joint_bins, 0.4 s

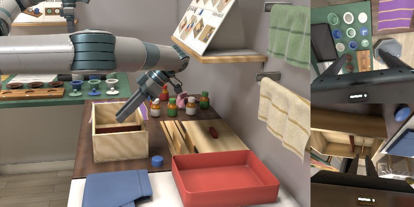R joints 95 25 -107 73 -48 107 -131, 545 -171 130, -70 2 -71, -3 -100 0, 24. L joints 6 101 16 125 112 -102 38, 371 482 272, 0 0 -100, 0 -100 0, 128. Torso joints 624. Base. Camera 476 -1122 532, 18 92 -35, 98 -19 0

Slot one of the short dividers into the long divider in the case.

134 144 128 141 125 104 163 48 128 128 128 128 128 128 128 255 128 128 128 128
